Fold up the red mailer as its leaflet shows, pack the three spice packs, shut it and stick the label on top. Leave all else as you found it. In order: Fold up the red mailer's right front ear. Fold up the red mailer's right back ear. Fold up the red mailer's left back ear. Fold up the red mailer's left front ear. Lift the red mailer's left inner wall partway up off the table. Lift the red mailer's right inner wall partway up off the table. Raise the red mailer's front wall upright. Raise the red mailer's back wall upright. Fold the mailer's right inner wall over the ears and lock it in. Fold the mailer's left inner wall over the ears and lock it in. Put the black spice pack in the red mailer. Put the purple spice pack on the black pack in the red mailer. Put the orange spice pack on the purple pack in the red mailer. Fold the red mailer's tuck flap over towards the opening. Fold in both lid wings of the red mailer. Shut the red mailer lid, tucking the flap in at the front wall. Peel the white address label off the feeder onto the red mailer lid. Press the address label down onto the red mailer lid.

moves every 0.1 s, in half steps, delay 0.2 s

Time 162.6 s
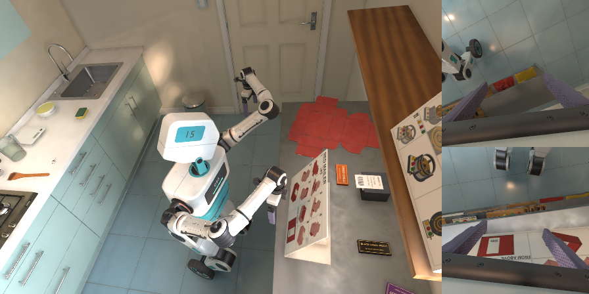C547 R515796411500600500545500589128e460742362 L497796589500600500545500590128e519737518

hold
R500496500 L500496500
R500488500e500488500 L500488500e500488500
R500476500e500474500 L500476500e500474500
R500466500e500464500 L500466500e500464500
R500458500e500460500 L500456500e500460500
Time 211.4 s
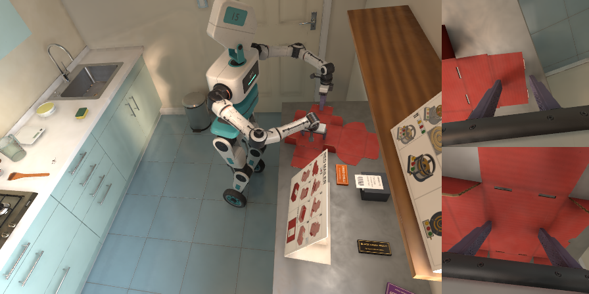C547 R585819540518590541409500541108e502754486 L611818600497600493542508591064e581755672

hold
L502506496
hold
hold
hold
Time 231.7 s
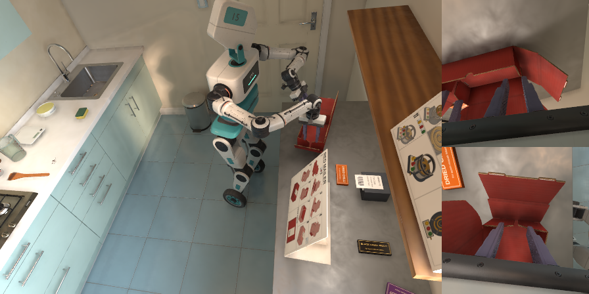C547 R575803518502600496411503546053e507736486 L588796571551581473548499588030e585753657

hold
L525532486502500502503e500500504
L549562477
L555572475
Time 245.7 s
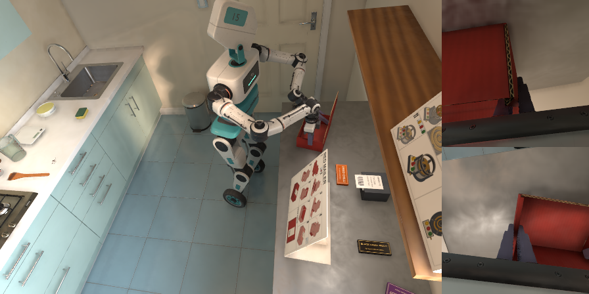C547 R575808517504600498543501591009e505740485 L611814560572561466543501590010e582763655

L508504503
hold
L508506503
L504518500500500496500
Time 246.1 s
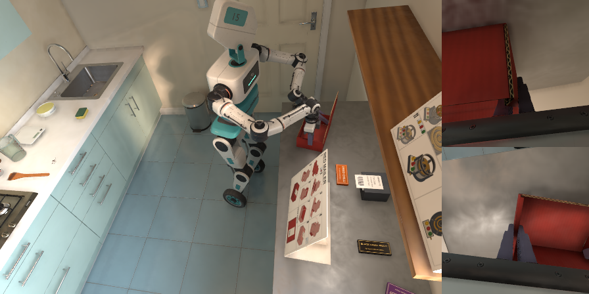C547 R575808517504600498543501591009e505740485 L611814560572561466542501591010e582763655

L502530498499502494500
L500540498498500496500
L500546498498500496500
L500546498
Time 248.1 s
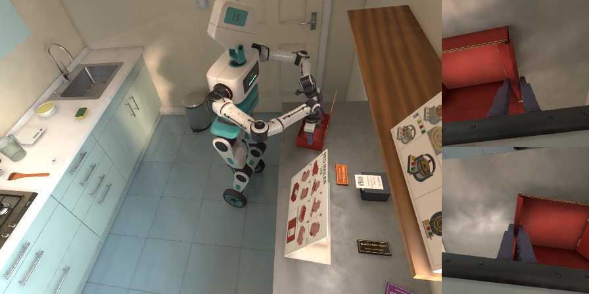C547 R575808517503600499541500591009e505740485 L602806565532594487542498591022e585755647

L504512522511500507500e503484494
L503524508e500504502
L502532502e498514500
L502544500e498518502
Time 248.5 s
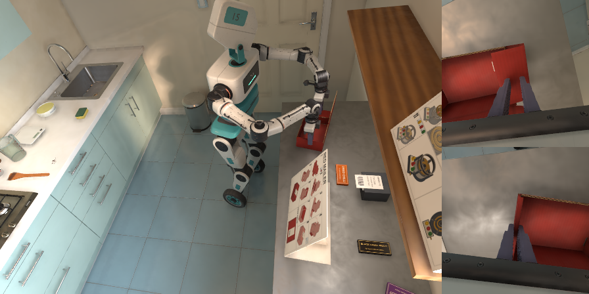C547 R575808517504600498541500591009e505740485 L598800570507599507543490590022e586745638

L502548502
hold
hold
hold
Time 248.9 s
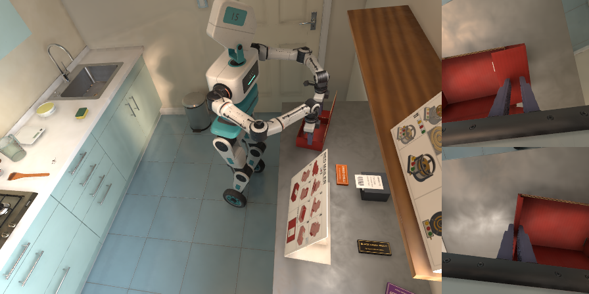C547 R574808517504600498541500591009e505740485 L598801569507600506544492590021e586745639

hold
hold
hold
hold
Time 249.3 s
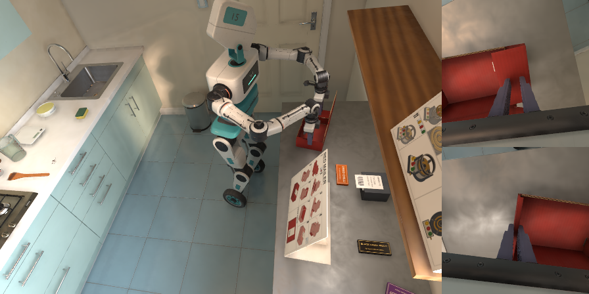C547 R574809517504600498541500591009e505741485 L598801569507600505544492590021e586745639

hold
hold
hold
hold
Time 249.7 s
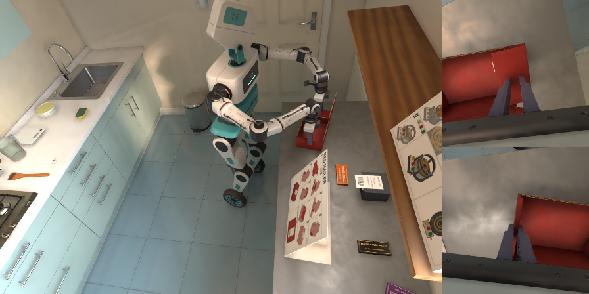C547 R574808517504600498541500591009e505741485 L598801569507600505544492590021e586745639

hold
hold
hold
hold
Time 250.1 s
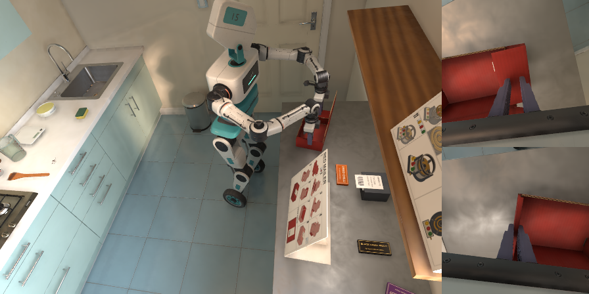C547 R574808517504600498541500591009e505741485 L598801569507600505544492590021e586745639

hold
hold
hold
hold
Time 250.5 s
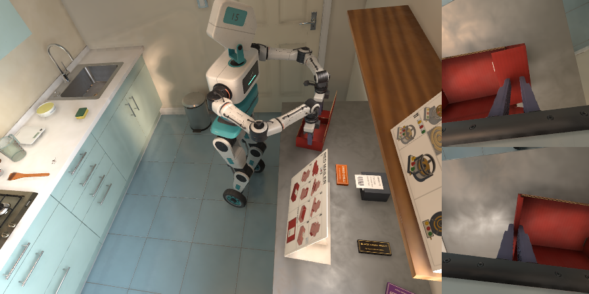C547 R574808517504600498541500591009e505741485 L598801569507600505544492590021e586745639

hold
hold
hold
hold
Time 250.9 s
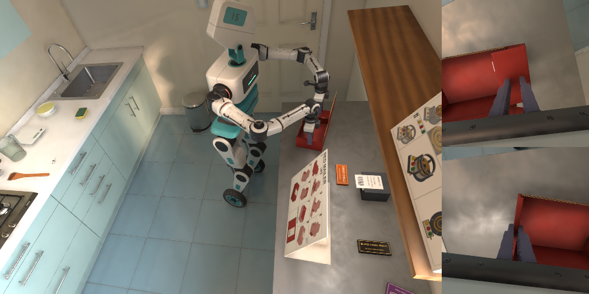C547 R574808517504600498541500591009e505740485 L598801569507600505544492590021e586745639

hold
hold
L504520504
L503492506506498499540
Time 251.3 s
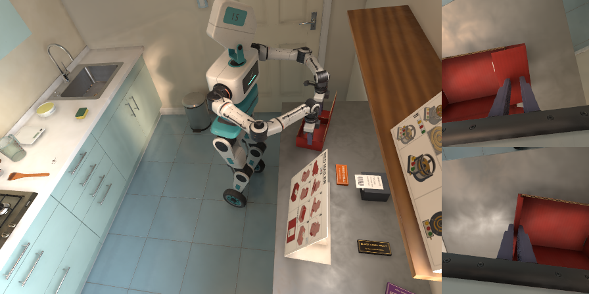C547 R574808517504600498541500591009e505740485 L598801569507600505544492590021e586745639

L503466512504498496540e504472500
L502448520496498500540e507464529
L508462539468496519540
L515490552440496536534
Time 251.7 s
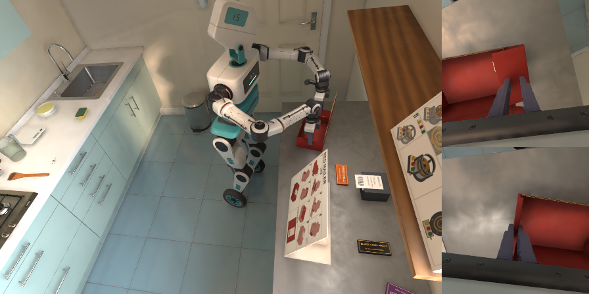C547 R575808517503600499541500591009e505740485 L599798570507599508543490590022e587743639

L510520537428498539500
L500536504428500535500
L485530464450498523500
L476518437473498511500
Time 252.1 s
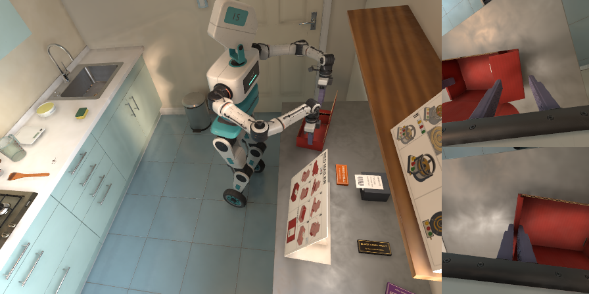C547 R575808517503600498541500591009e505740485 L600795579486594470539533586062e584748668

L470520435
L475530447502500498500
L478550456520498482500
L486564460538494460493e521484432
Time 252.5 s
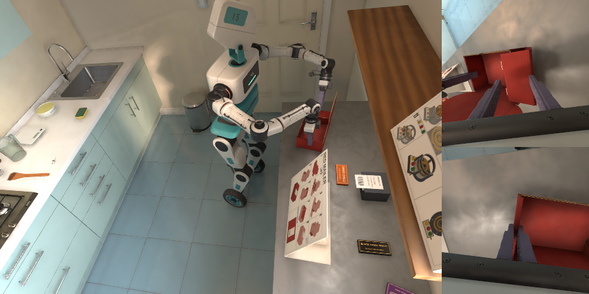C547 R574808516503600497542501591009e505740485 L597798569477582447533558574064e581756672

L504580460544488436500e519486409
L526590460538486417481
R506506499500500502500 L506506497500500502500
L502508504487502535500
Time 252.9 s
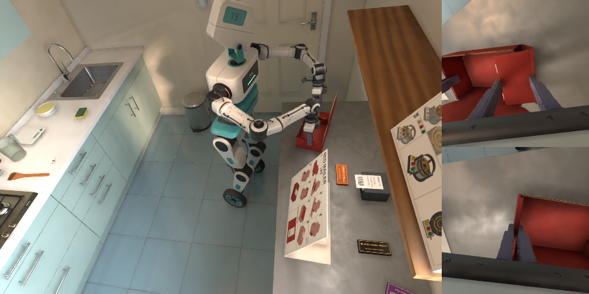C547 R573808515503600497543502590009e505740485 L596801564509596472542522588065e586750656

R508500503500498502500 L506510499489500513518
L495506493
hold
hold
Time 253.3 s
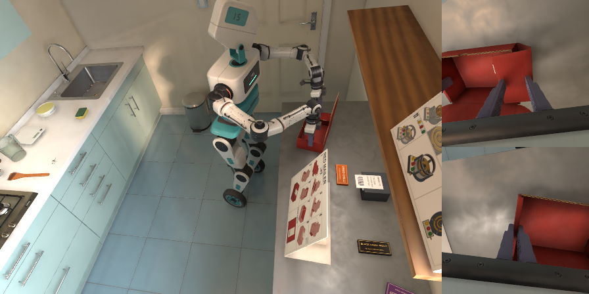C547 R575808514503600497544502590009e505740484 L597801564511596475543518589046e586749654

hold
hold
R500504502 L501482508500500500508
L502462516497500506500
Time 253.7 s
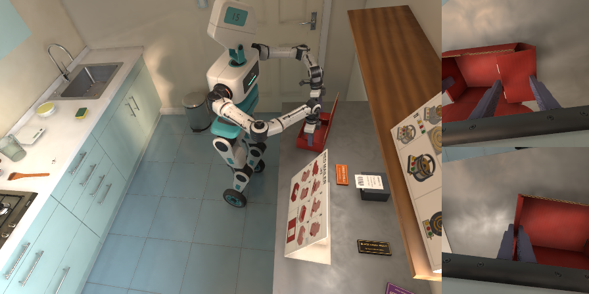C547 R574808515503600497544502590009e505740485 L597801563511596474543519588065e586749655

R498502500 L514464525489506529500
L523482532481512554500
L528508541467510549500
L524530543461504530500
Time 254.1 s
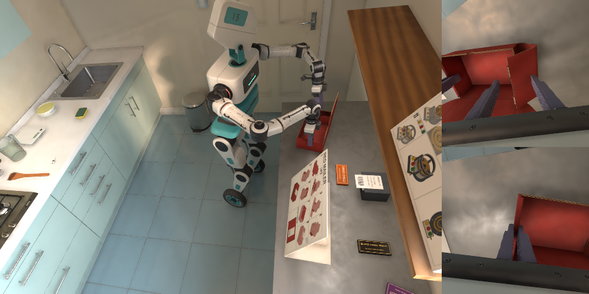C547 R574808515503600497543501590009e505740485 L597795566501596471542526587073e586748659

L512548525471500513500
L500558498485500505500
L485542468496500502500
L477516451500500500496
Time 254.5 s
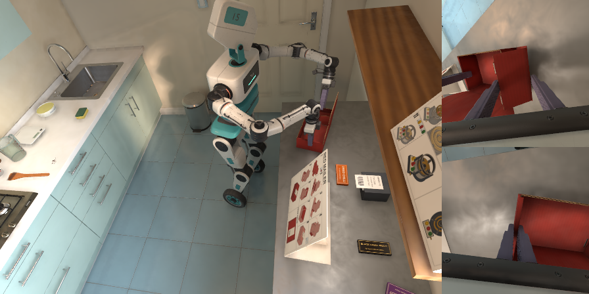C547 R574808515503600497543501590009e505740485 L602800574476582449536557574073e581756673

L471502445
L471502449498502504490
L471508451
L470512453
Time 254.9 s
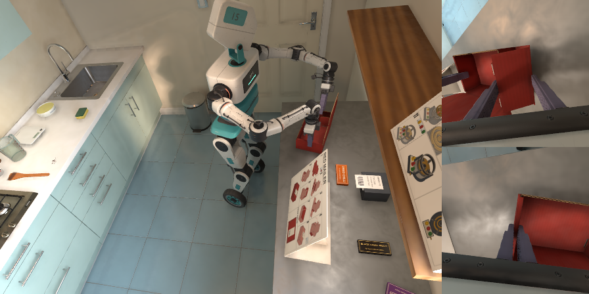C547 R573808513502600496544503590009e504740484 L600803569477583449536556575074e581758669

L476522461
hold
L486536481491500505507
hold
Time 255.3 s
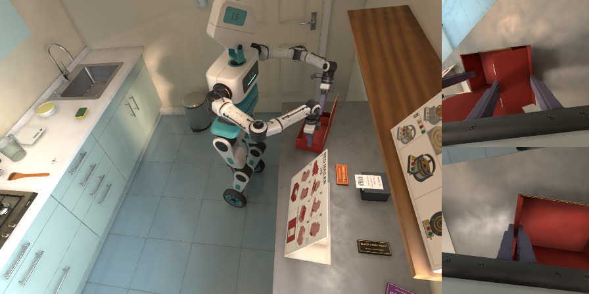C547 R573808513502600496544503590009e504740484 L598799564477583450536555575068e583757664

L487538485
L487538485496502504506
hold
hold
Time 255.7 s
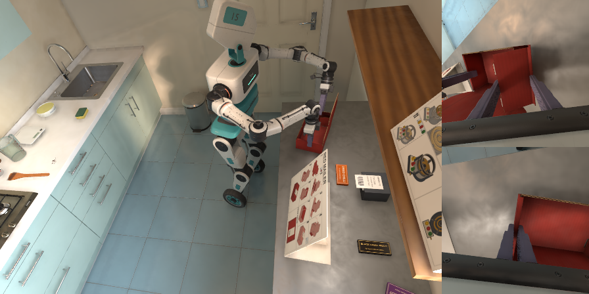C547 R573808513502600496544503590009e504740484 L597799563477583449536556575067e583757665

L487538487493502505500
hold
hold
hold
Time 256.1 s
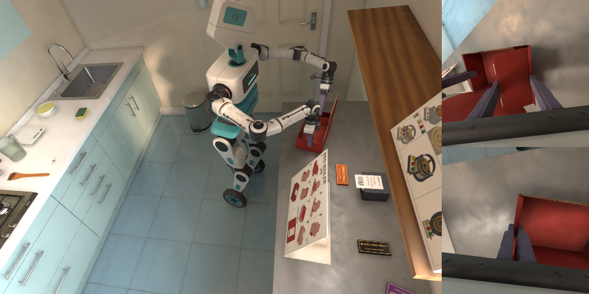C547 R573808513502600496544503590009e504740484 L597799563477583449536556575067e583757664

L494518495496500502514e497502508
L501494506496500502540
L505456515489500505540
L509430529483502510540
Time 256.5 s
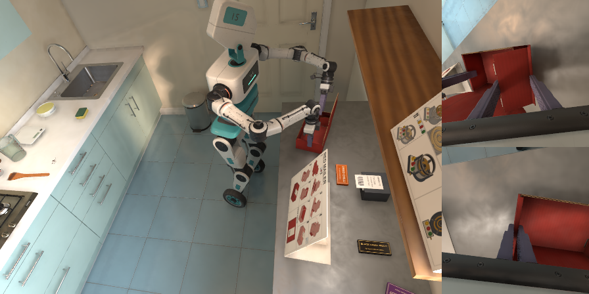C547 R573808513502600496544503590009e504740484 L598799564477583449536555575067e583756665

L523452556477502512540
L535494574475500514524
L527508551483500508500
L508504517
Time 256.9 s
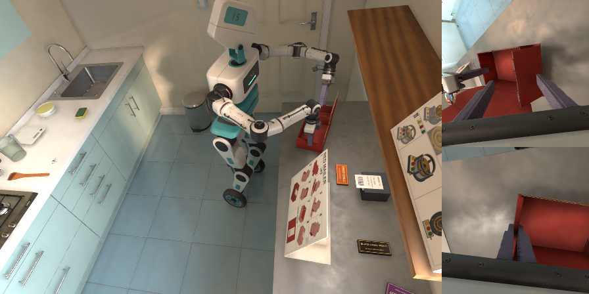C547 R574809515503600497543501590009e505740485 L600788571472576441533565568106e581754673

hold
hold
L500502500
hold
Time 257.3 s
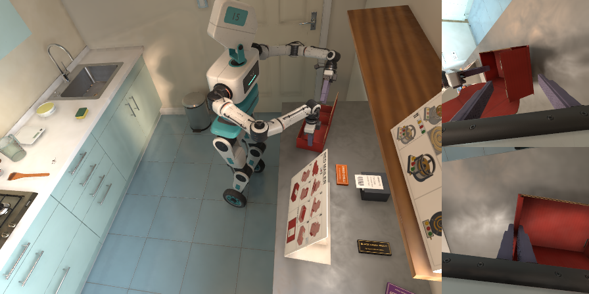C547 R574809515503600497543501590009e505740485 L604789578470570435531572563104e578756679

hold
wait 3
L498500502
hold
hold
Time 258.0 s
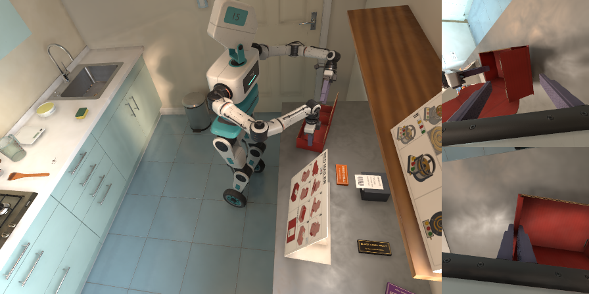C547 R574809515503600497543501590009e505740485 L604789578470570435531571563110e578756679

hold
L500502500500500502460
L500500500500500502460
L500500500500500500460
hold
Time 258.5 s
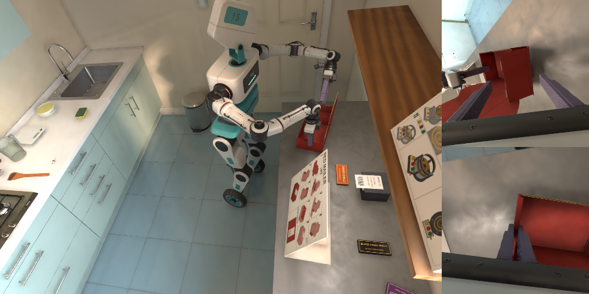C547 R574809515503600497543501590009e505740485 L603789578469570435530572563110e578756679

hold
L500500500500500500469
hold
hold
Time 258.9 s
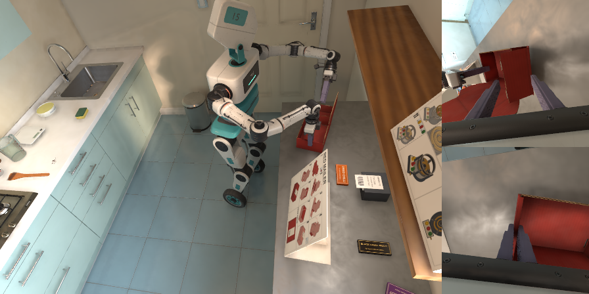C547 R574809515503600497543501590009e505740485 L603789578469570435530572563070e578756679

hold
hold
L503514508502500498500
L508536523508500497500
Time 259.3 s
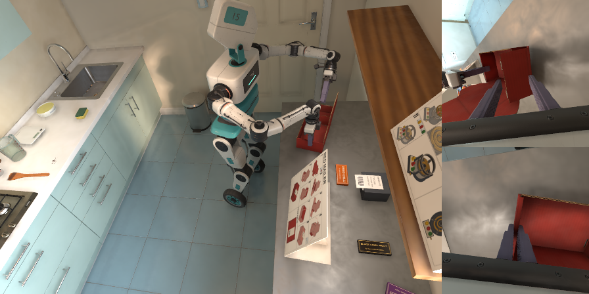C547 R574809515503600497543501590009e505740485 L603789578469570435530572563062e578756679

L503560514510498497500
L490580483
L481572464502500498500e500524480
L485538468
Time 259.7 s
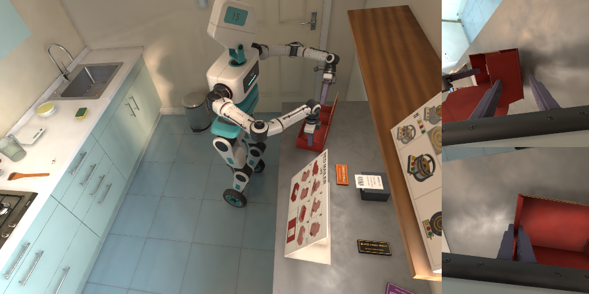C547 R574809515503600497543501590009e505740485 L604799580471574439531568567062e577757680

L487506471
L483492464
L482486460504500498500
L483486464511500495500
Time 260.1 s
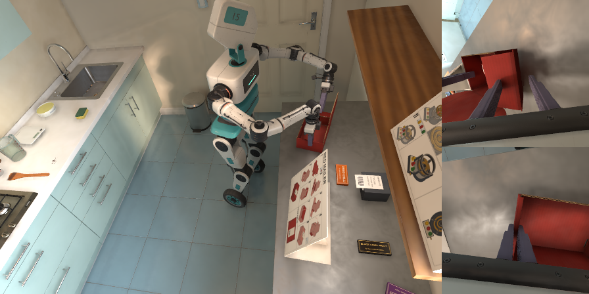C547 R574809515503600497543501590009e505740485 L600806572471574439532567567062e577761676

L485488468513500493500
L485490470513500493500
L488494477511500495500
L495496487
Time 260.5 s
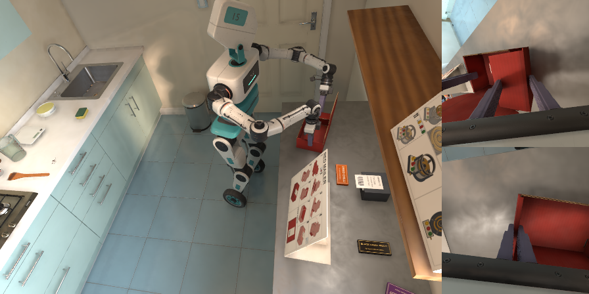C547 R574809515503600497543501590009e505740485 L596803565474580445534561572063e580760669

hold
L500500500
hold
L499508494511498489500
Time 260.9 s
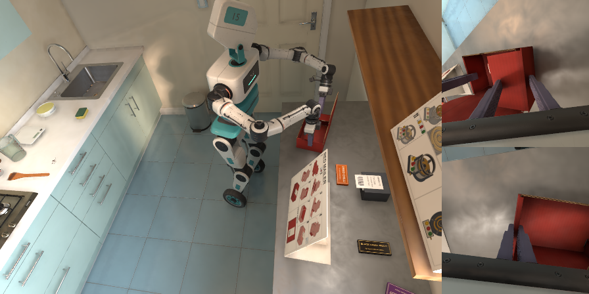C547 R574809515503600497543501590009e505740485 L595802562476582448535557574063e582758665

L498520484529496467500
L508534479542490442494
L526548480546484418500
L542544484529482410484
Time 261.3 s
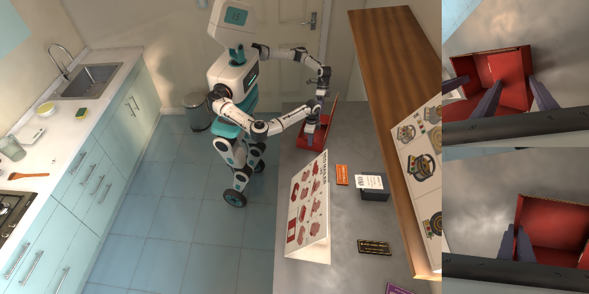C547 R574809515503600497543501590009e505740485 L595805560492592461541539582063e583756661

L550528487496488415500e499506474
L547518491477496427500e495518510
L540508486474500441497e489534511
L531504489478500456463e489532507
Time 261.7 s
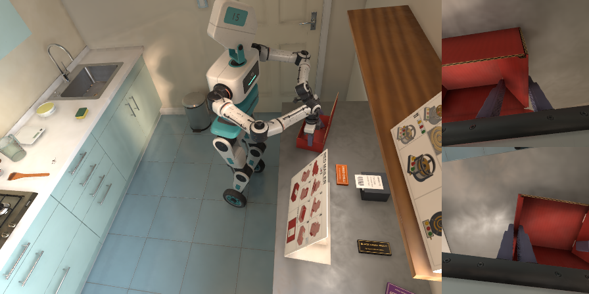C547 R574809515503600497543501590009e505740485 L604814557553581475543500590047e585754647

L520500502488500477500
L511502511
L511506513
L509506511
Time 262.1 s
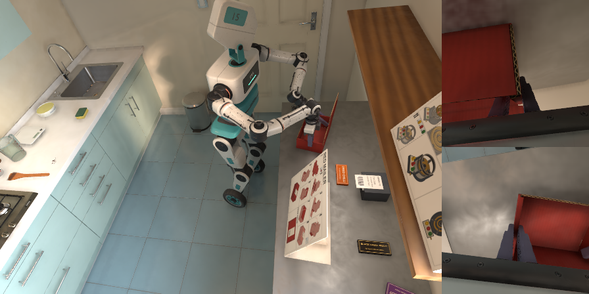C547 R574809514502600497544502590009e504740484 L609814557571560465543501590019e583759650

L507506509
hold
hold
L506506505504498500496
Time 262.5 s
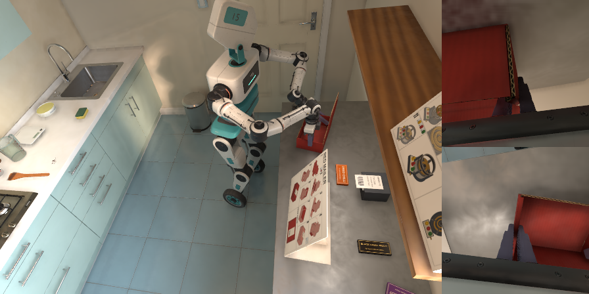C547 R574809515503600497544501590009e505740485 L610814558572560464544502590013e583759653

L506506505502498500490
L504502504
L504500504
hold
L502500500502498500495
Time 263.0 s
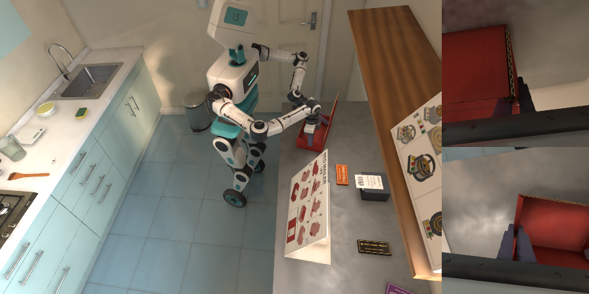C547 R574809515503600497544501590009e505740485 L610814558572560464543502590012e583759653

hold
hold
hold
hold
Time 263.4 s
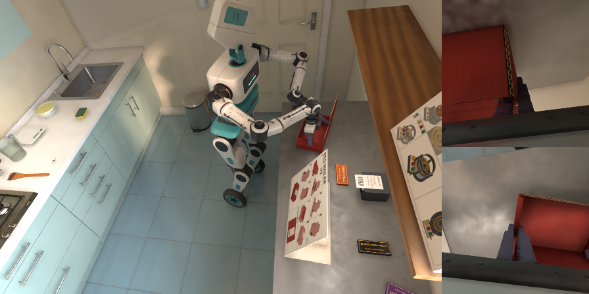C547 R574809515502600497543501590009e505740485 L610814559572560465543500590009e583759653

hold
L502500498500498502506
L502502498500498500500
L502516500
L502530502498498498500
L502546502497498494500
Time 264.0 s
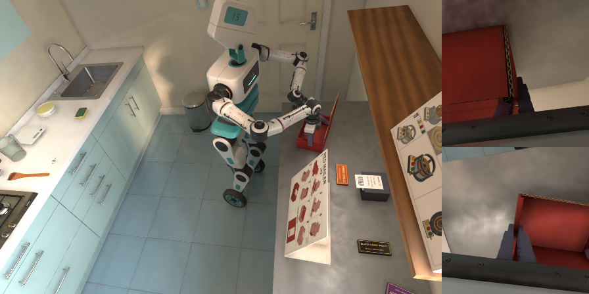C547 R574809515503600497544501590009e505740485 L610814559572560465543500590009e583759653

L502556502497498492506
L500548504
hold
hold
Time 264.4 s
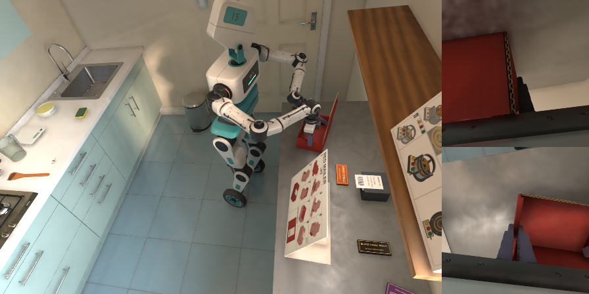C547 R574808515503600497544501590009e505740485 L610816558573558464544500590010e582761653

L502540504497496492512
hold
hold
hold
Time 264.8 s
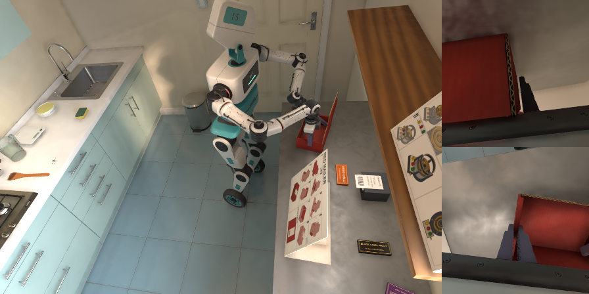C547 R574809515503600497544501590009e505740485 L610817558572560464544501590022e582761653

L504520502497496490500e495512493
L504496502501496494500e501498492
L495474508507496509500e504488498
L476460516517498534500
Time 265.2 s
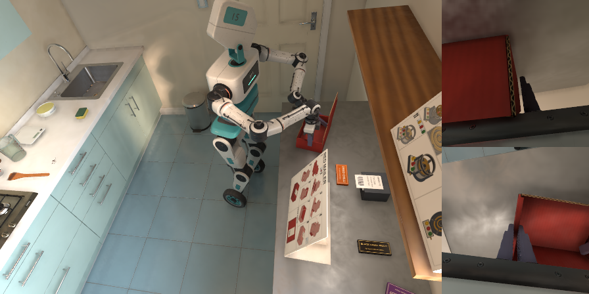C547 R574809515503600497544501590009e505740485 L610818558570562465544501590022e583761653

L460458522525500551500
L454456522532500559500
L456446520540498566500
L458436518544498569500
